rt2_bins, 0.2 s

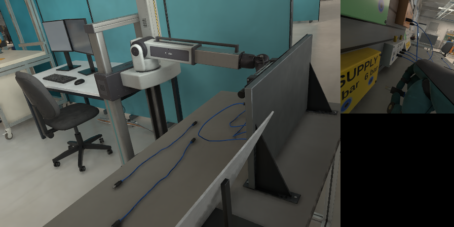R 855 29 57, 50 -16 -85, 13 -96 26, 0, tips 19 36 104, 19 59 104, 7 33 73, -8 29 65, -17 31 58. Base. Camera 1387 -1028 592, -69 59 -42, 69 70 -15

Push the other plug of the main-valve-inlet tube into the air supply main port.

0 140 129 128 128 128 128 255 128 128 128 128 128 128 128 128 128 128 128 128 128 128 128 128 128 128
